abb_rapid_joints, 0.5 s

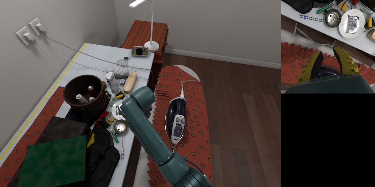R joints 41 -22 81 45 0 -100 -79, 264 -311 203, 6 -6 -100, 62 -78 8, 34. Torso joints 533. Base. Camera 214 -69 818, 11 -54 -84, -98 -20 0
MoveAbsJ [41.0,-21.9,81.4,45.0,-0.2,-99.7,-79.5], vmax, fine, tool0;
g_MoveTo 34.3;
Set_torso [533.0];
Set_base [0.0,0.0,0.0];

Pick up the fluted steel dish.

MoveAbsJ [32.7,-7.9,65.3,34.2,0.1,-84.3,-87.3], vmax, fine, tool0;
g_MoveTo 22.1;
